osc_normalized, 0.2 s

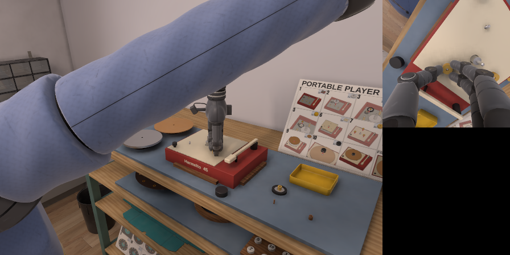R 696 -185 88, 0 0 -100, 79 61 0, 13, tips 0 -19 176, 15 18 178, -15 17 178. Base. Camera 29 -657 506, 69 61 -39, 65 -76 -3

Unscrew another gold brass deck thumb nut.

[0.003, -0.004, 0.003, 0.002, 0.004, 0.576, 1.00, 0.000, 0.000, 0.000, 0.000, 0.000, 0.000, 0.000, 0.000, 0.000, 0.000, 0.000, 0.000]
